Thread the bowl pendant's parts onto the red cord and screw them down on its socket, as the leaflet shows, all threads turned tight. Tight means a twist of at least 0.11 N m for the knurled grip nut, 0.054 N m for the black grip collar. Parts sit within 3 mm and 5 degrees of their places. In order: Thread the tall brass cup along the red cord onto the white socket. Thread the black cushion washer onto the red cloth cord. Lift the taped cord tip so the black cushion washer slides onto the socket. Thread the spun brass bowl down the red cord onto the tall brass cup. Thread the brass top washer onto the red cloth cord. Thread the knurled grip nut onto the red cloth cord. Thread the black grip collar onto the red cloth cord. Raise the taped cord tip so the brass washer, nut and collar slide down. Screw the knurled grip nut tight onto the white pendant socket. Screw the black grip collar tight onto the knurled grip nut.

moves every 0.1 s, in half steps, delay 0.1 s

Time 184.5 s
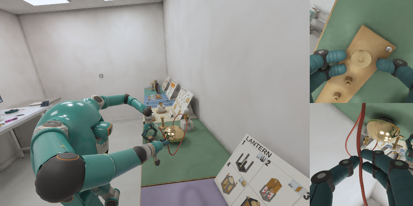C518 R505611414550530581416541537001t500489647i512507648m488508648e446558308 L475659503499600499583501555041t500529630i512472630m488471631e425583556

L500508500
hold
L500502500
hold
hold
L500504500t500501500
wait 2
Lt500495500i500505500m500505500
L502504500
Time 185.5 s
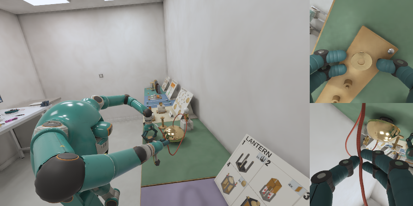C518 R505611414550530581416541537001t500489647i512507648m488508648e446558308 L475660503499600499583501555041t500530629i512472630m488472630e425584555

hold
R500500500 Li500504501m500505501
Lt500498501i500504501m500504501
Lt500503501i500504501m500504501
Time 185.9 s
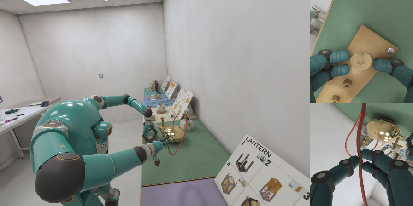C518 R505611414550530581416541536001t500489647i512507648m488508648e446558308 L476661503499600499583501555032t500525629i512476630m488476630e425584555

Li500505500m500505500
L500504500i500505500m500505500
Li500505500m500505500
Li500505500m500505500
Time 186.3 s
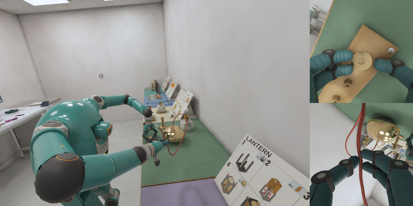C518 R505611414550530581416541537001t500489647i512507648m488508648e446558308 L475661502499600499583501555028t500526629i512482630m488482630e425584555

Li500504500m500505500
Li500504501
Li500504501m500504501
Li500502500m500499500
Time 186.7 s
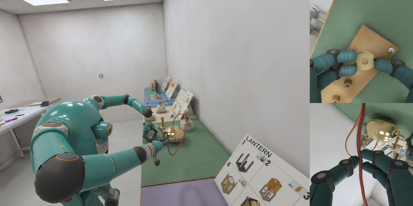C518 R505611414550530581416541537001t500489647i512507648m488508648e446558308 L475661502499600499583501555023t500527629i512486630m488486630e425584555

Lt500494499i500500499m500500499
Lt500492499i500501499m500501499
Lt500493499
Li500504499m500504499
